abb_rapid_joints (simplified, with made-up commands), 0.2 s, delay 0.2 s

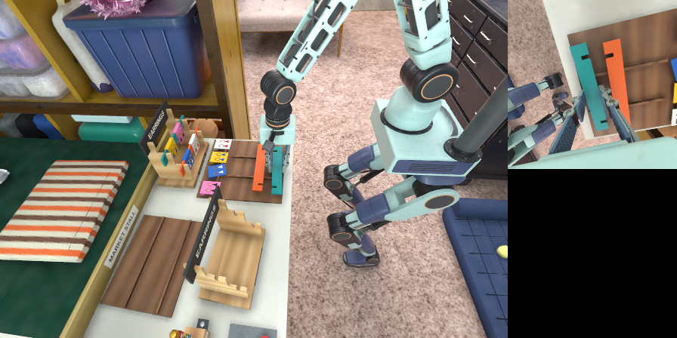R joints -7 25 16 117 -11 39 119, 428 152 30, 0 0 -100, 100 3 1, 30. Torso joints 273. Base. Camera 406 665 642, 12 -62 -77, -99 -10 -7
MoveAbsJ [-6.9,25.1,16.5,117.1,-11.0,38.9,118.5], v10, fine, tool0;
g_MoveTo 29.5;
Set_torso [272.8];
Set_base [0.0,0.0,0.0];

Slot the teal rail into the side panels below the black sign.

MoveAbsJ [-6.7,24.4,16.6,117.0,-10.7,39.6,118.2], v30, fine, tool0;
g_MoveTo 19.2;
Set_base [0.0,0.1,0.0];
